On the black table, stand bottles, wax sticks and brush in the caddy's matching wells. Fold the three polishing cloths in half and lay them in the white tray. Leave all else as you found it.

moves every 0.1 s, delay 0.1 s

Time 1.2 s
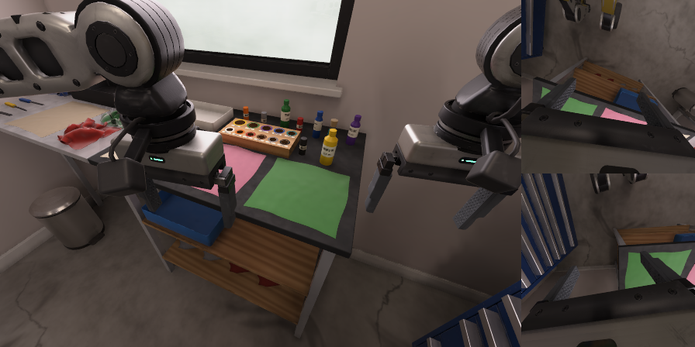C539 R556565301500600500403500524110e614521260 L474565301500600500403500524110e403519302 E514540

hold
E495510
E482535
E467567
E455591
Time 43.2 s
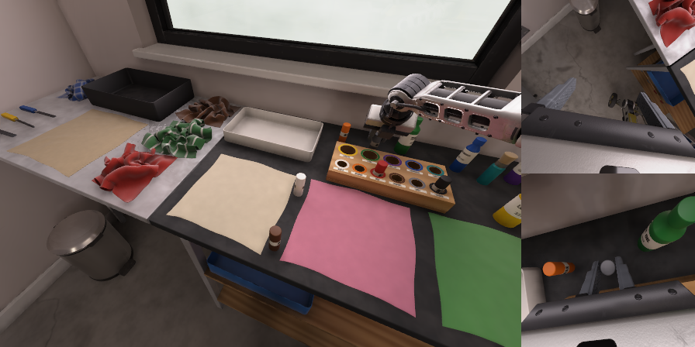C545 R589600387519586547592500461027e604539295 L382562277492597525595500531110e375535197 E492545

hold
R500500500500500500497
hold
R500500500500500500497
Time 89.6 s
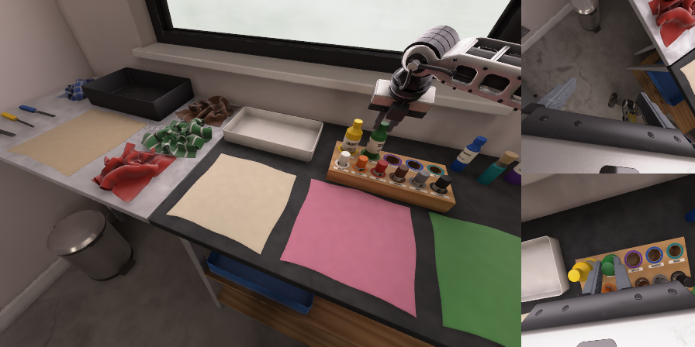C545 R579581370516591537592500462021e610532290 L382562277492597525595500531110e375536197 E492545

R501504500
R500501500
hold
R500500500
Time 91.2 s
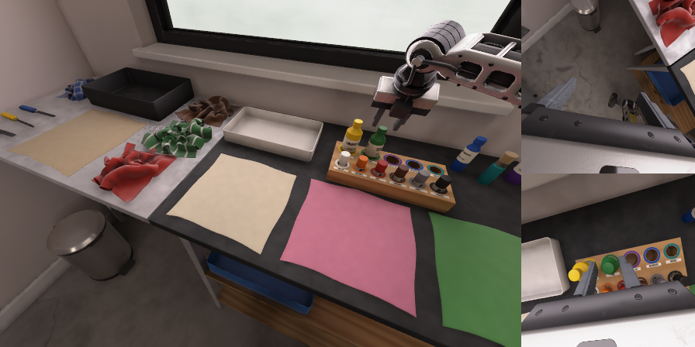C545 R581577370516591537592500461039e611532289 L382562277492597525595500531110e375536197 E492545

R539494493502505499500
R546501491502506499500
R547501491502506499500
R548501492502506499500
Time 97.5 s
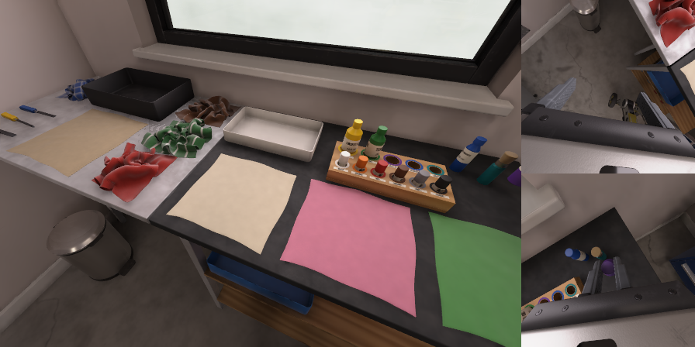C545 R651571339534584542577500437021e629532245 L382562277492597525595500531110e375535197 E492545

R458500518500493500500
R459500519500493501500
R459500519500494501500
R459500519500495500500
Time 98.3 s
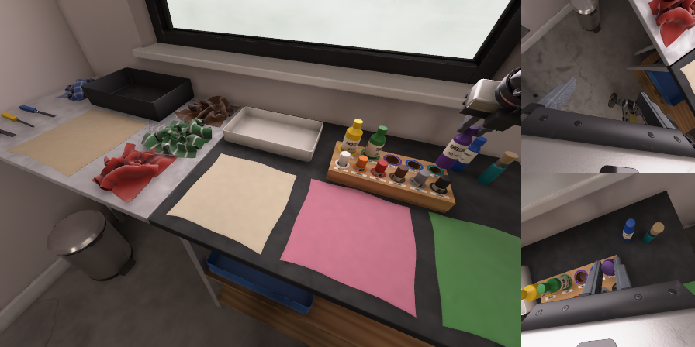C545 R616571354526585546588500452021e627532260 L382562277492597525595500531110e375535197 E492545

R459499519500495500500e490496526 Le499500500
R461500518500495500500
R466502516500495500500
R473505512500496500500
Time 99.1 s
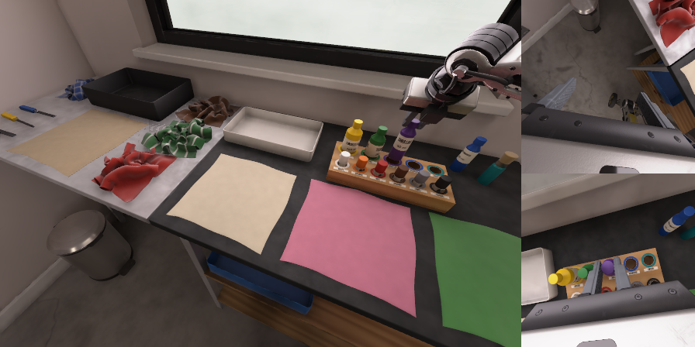C545 R593574364521585549592500461021e619532277 L382562277492597525595500531110e375535197 E492545

hold
hold
R500501500
R500503500
R500507500
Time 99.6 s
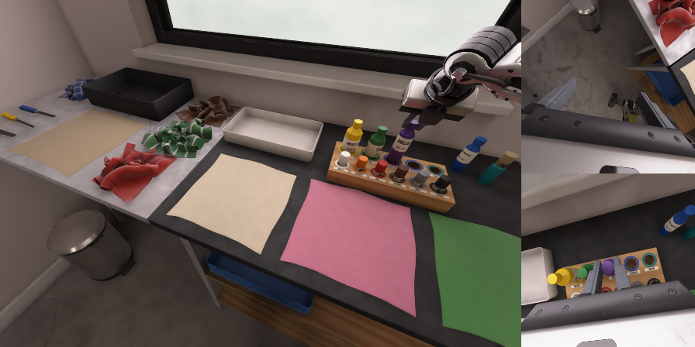C545 R592575365521585549592500461021e619532277 L382562277492597525595500531110e375535197 E492545

R500510500
R500512500501499501500
R500513500
R501513499500500500500
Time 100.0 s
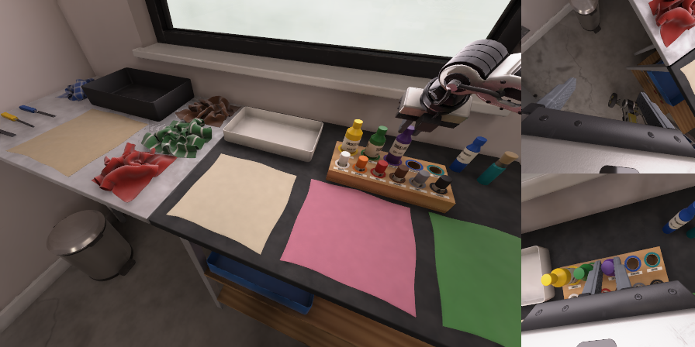C545 R592579365520585549592501462021e620533277 L382562277492597525595500531110e375535197 E492545

R500511499
R500507500
R500504500
hold
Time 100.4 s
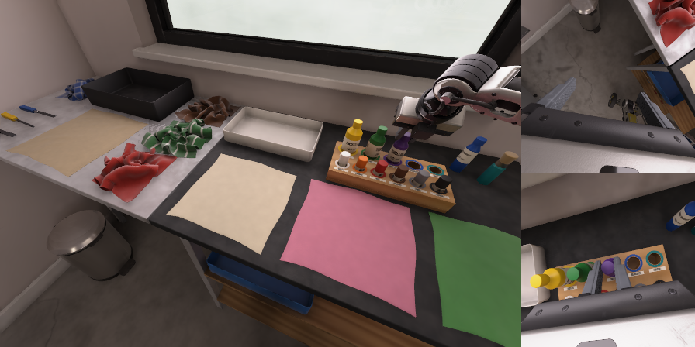C545 R593583364520585549592500462021e620534276 L382562277492597525595500531110e375535197 E492545

hold
R500500500500500500511
hold
hold
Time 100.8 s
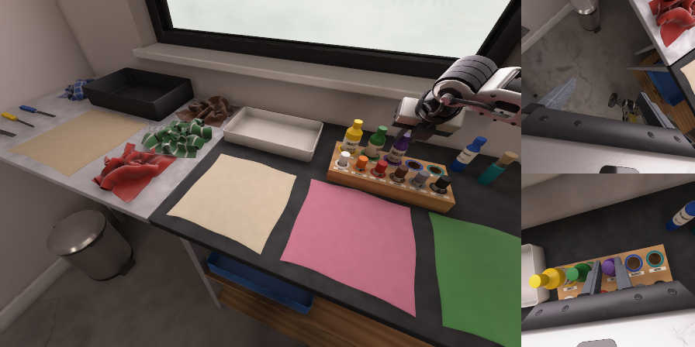C545 R592584364520585549592500462032e620535276 L382562277492597525595500531110e375535197 E492545

hold
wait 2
R500496500500500500507
R501490500
R504481500
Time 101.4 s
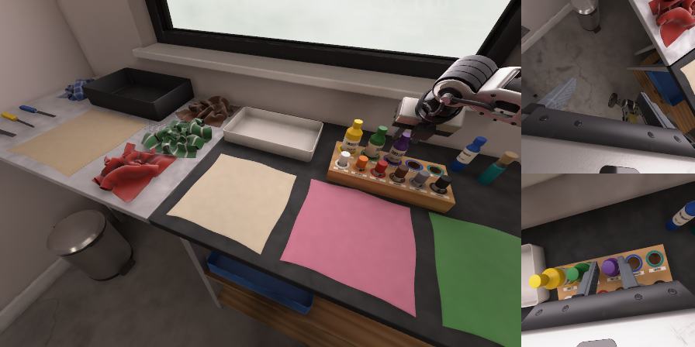C545 R592583364520585549592500462039e620534276 L382562277492597525595500531110e375535197 E492545

R510476501499501500500
R524485500497503501500
R537496500496504502500
R543503500495505502500
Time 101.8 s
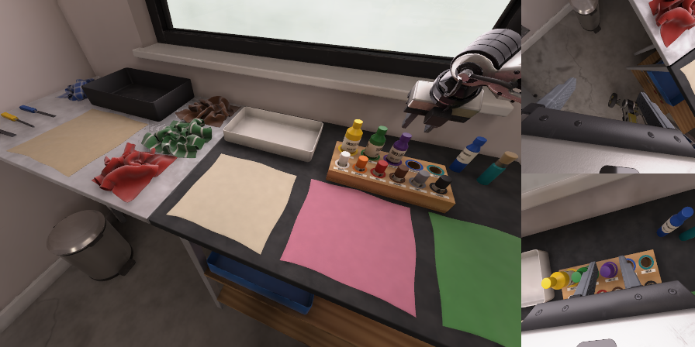C545 R598575365520586547592500460039e621533275 L382562277492597525595500531110e376535197 E492545

R544503501495505502500
R544503501496504502500
R544503500496504502500
R544503500496505502500
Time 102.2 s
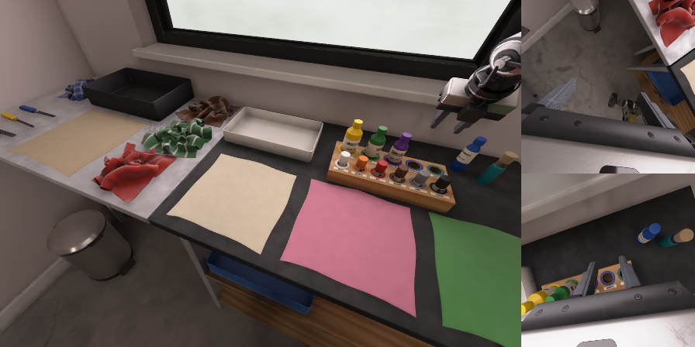C545 R617576365520590540589500454039e622533273 L382562277492597525595500531110e376535197 E492545

R543503501496505502500e498497506
R542504501496504502500e496497509
R540507500496504502500e495500511
R527518500e496503509
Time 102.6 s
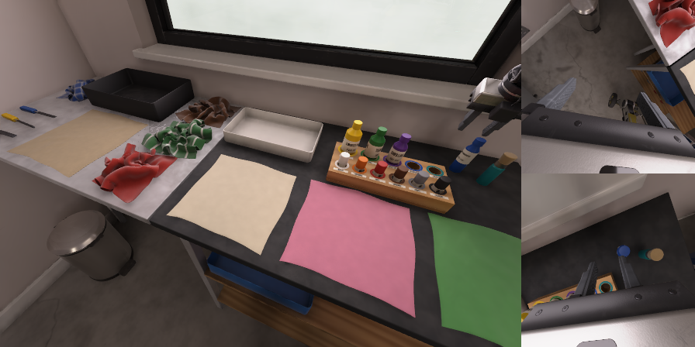C545 R636579365520593533585500448039e620533276 L382563277492597525595500531110e376535197 E492545

R513525500
R504522500
R501514500500501500500
R500507500
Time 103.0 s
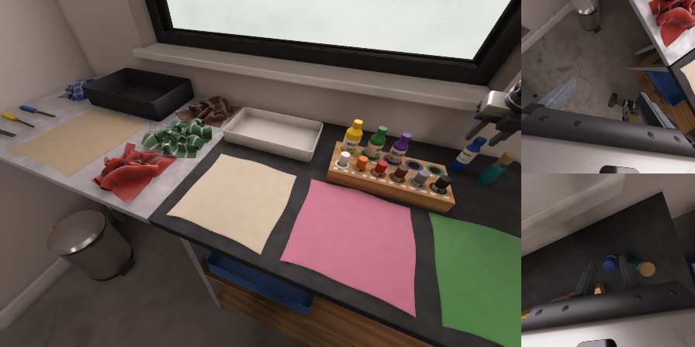C545 R643587365519593530584500446039e619534278 L382562277492597525595500531110e375535197 E492545

hold
hold
hold
R500500500500500500495
hold
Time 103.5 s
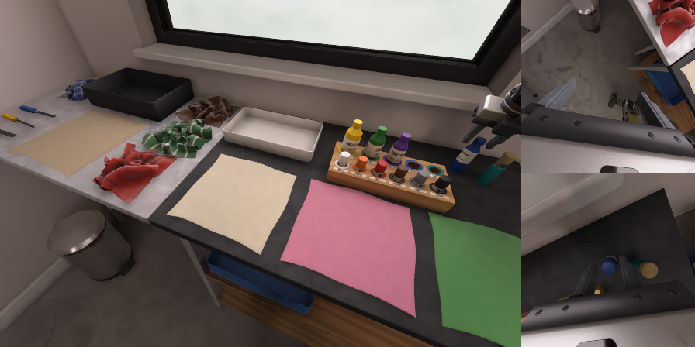C545 R643589365519593530584500446039e619535278 L382562277492597525595500531110e375535197 E492545

R500500500500500500495
hold
R500500500500500500495
hold
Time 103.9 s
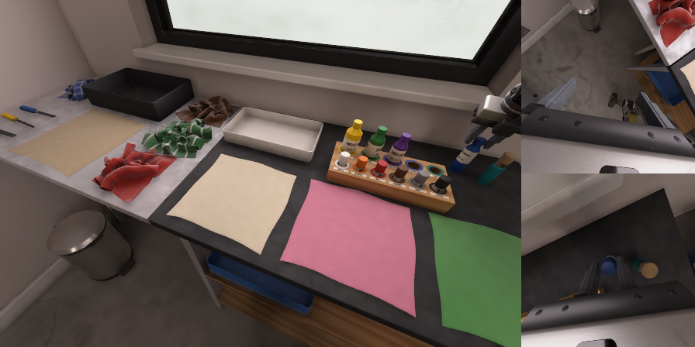C545 R643589365519593530584500446030e619535278 L382562277492597525595500531110e375535197 E492545

R500500500500500500495
hold
R500500500500500500495
hold
R500500500500500500495
R500500500500500500504
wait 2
R500496500
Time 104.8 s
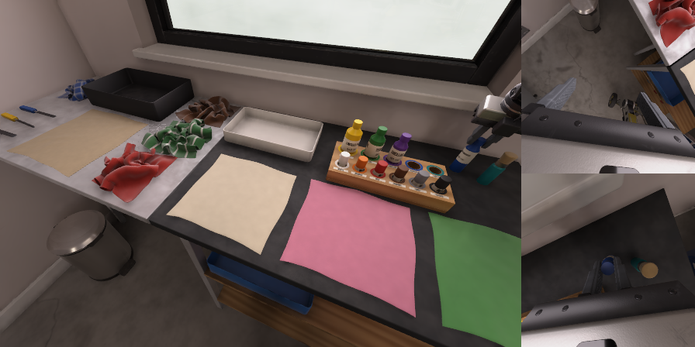C545 R643589365519593530584500446021e619535278 L382562277492597525595500531110e375535197 E492545

R500491500
R500482500
R499475500
R496470499
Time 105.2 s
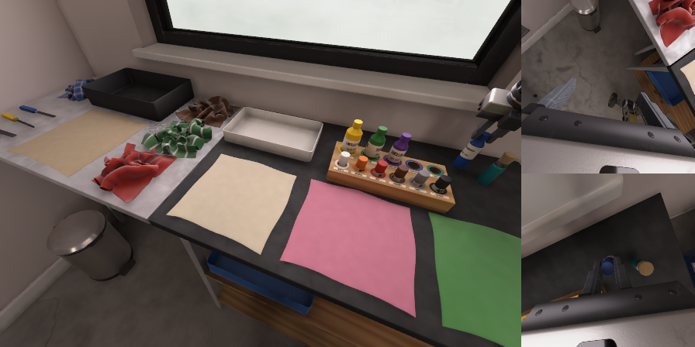C545 R643583365519594530584500446021e619534278 L382562277492597525595500531110e375535197 E492545

R491470499
R480481497500498500500
R470493495500496500500
R465499494500496500500
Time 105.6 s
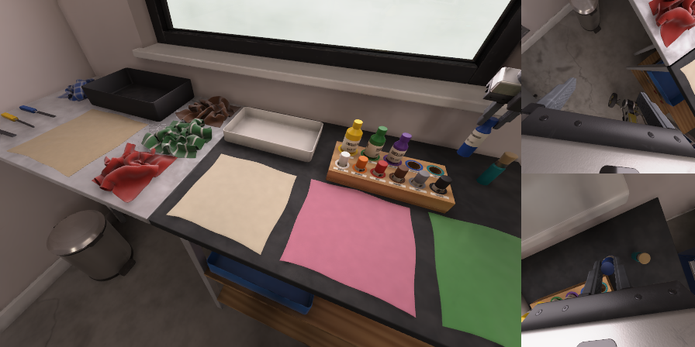C545 R637573364519593530585500447021e620531277 L382562277492597525595500531110e375535197 E492545

R464500494500497500500
R464500494500497500500
R464500494500496501500
R464500494500496501500
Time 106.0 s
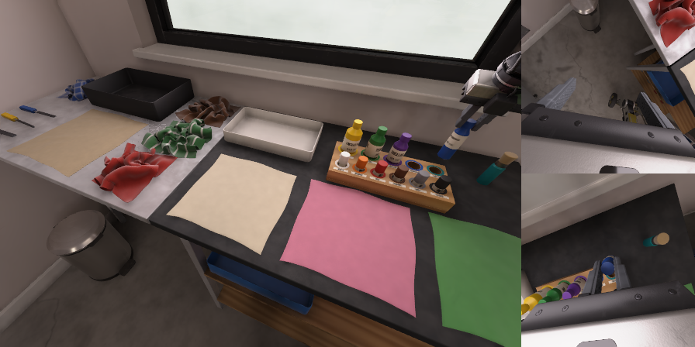C545 R621573361518593532588500452021e621532274 L382562277492597525595500531110e375535197 E492545

R465501495499497500500
R469503495499497500500
R475506496500497500500
R487508498
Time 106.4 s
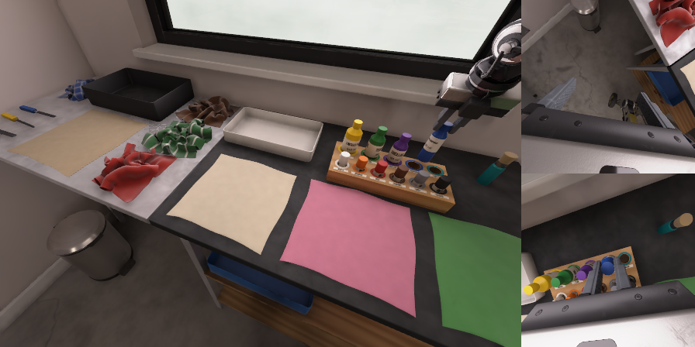C545 R607574359516593532590500456021e621532274 L382562277492597525595500531110e376535197 E492545

R496508499
R499505500
R500502500
hold
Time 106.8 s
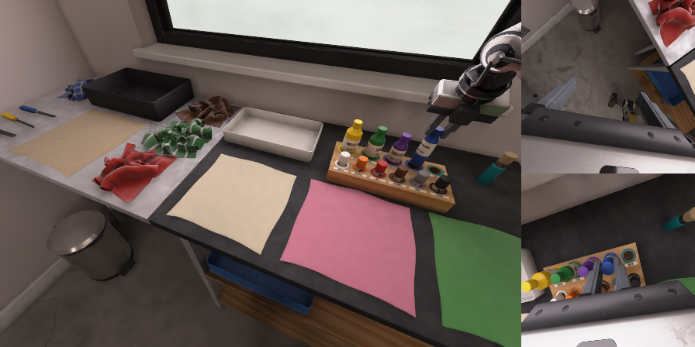C545 R605577359516593532590500457021e621533274 L382562277492597525595500531110e375535197 E492545

hold
R500501500
R500503500
R500507500
R500510500
R501512500
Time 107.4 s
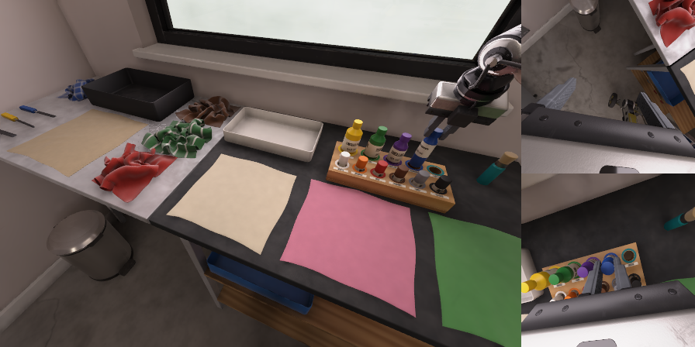C545 R605578359516593532590500457021e621533274 L382562277492597525595500531110e375535197 E492545

R501513500
R500513500
R500511500
R500507500
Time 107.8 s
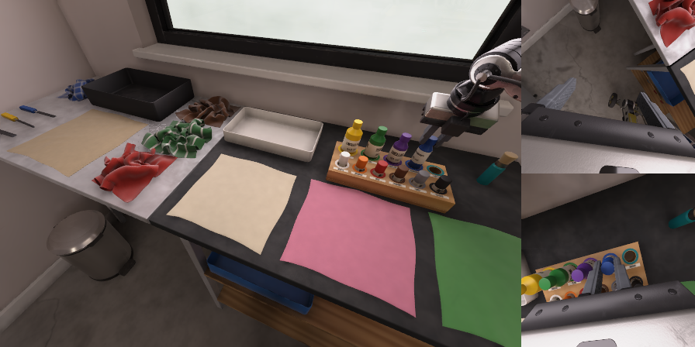C545 R605584359516593532590500457021e621534273 L382562277492597525595500531110e375535197 E492545

R500504500
R500502500
hold
hold
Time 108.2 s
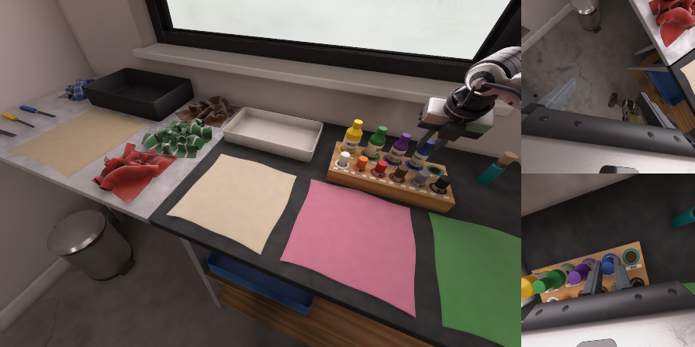C545 R605586359516593532590500457021e621535273 L382562277492597525595500531110e375535197 E492545

R500501500500500500511
hold
hold
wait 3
R500495500500500500512
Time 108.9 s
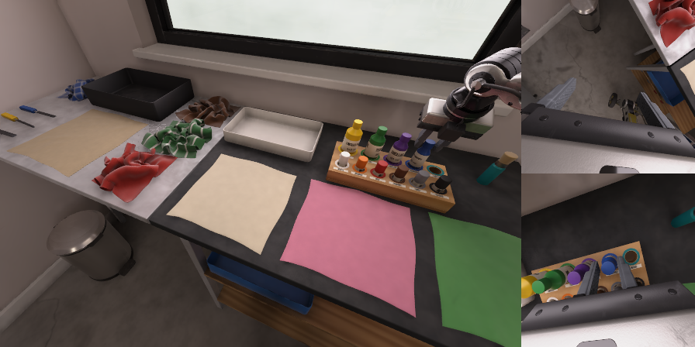C545 R605586359516593532590500457032e621535273 L382562277492597525595500531110e375535197 E492545

R501489500
R504482499
R511478498
R525485497502502499500
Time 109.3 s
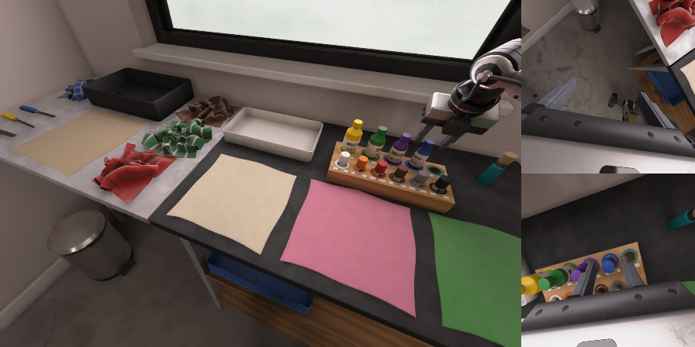C545 R606582359516593532590500457044e622534273 L382562277492597525595500531110e375535197 E492545

R537496496503503498500
R543502494504503498500
R543503494504503498500
R543502494503503498500
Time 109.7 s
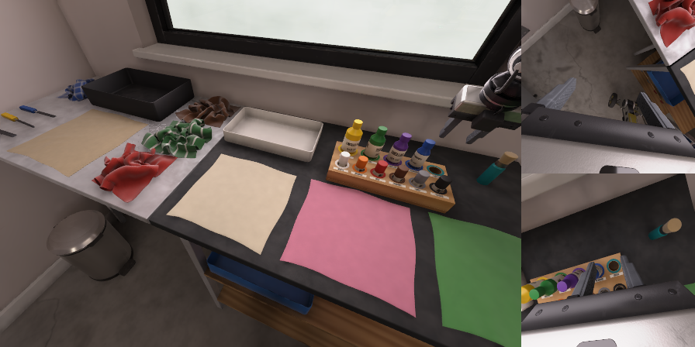C545 R620579357519592535589500454044e624533267 L382562277492597525595500531110e375535197 E492545

R543502495503503498500
R543503495504503498500
R542503494504504498500
R541505494504504498500
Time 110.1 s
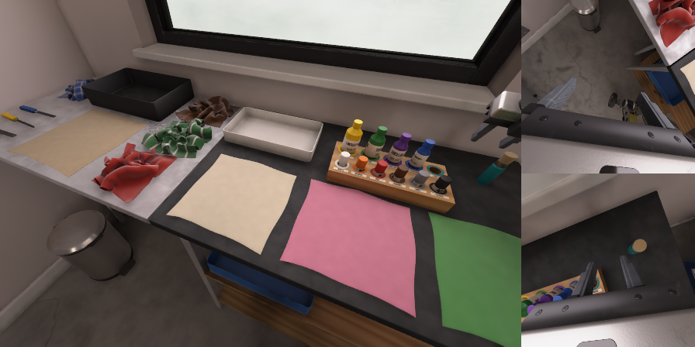C545 R639580355523589539587500450044e626533261 L382562277492597525595500531110e375535197 E492545

R538510495503503498500
R525523497
R511535499
R502538500
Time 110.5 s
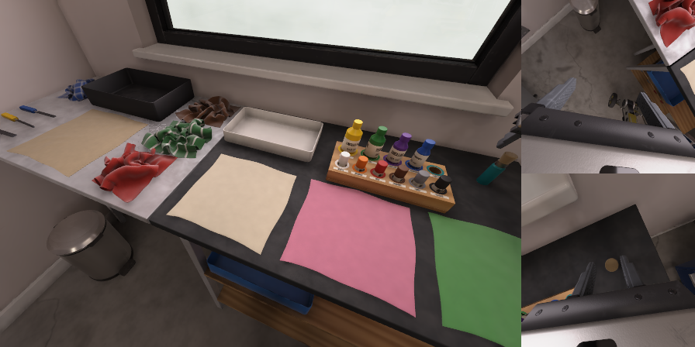C545 R654585353526587542584500446044e627534259 L382562277492597525595500531110e375535197 E492545

R500533500
R499523500501500500500
R499514499
R499506499
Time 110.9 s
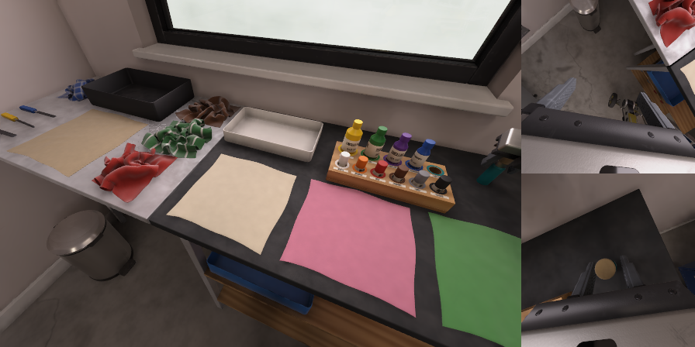C545 R654599353527587542584500446044e626536261 L382562277492597525595500531110e375535197 E492545

R500502500
hold
hold
R500499500500500500496
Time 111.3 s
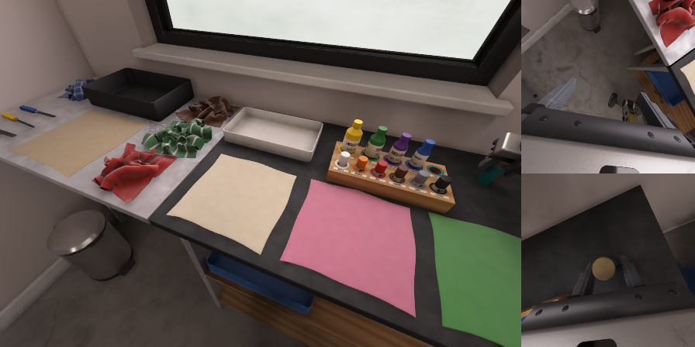C545 R654601353526587542584500446044e626536261 L382562277492597525595500531110e375535197 E492545

hold
R500500500500500500496
hold
R500500500500500500496
